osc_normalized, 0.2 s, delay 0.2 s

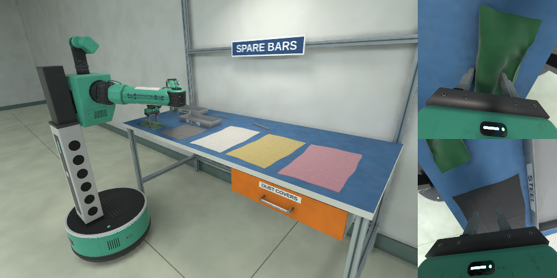R 517 -271 927, -1 1 -100, 98 -19 -1, 40. L 485 -17 819, -1 0 -100, -100 3 1, 60. Base. Camera -477 -1567 1332, 67 65 -36, 68 -73 -5

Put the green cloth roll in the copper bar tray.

[0.000, 0.000, 0.000, 0.000, 0.000, 0.000, 0.28, 0.005, 0.001, -0.006, 0.000, 0.000, 0.000, 0.01, 0.000, 0.000, 0.000]
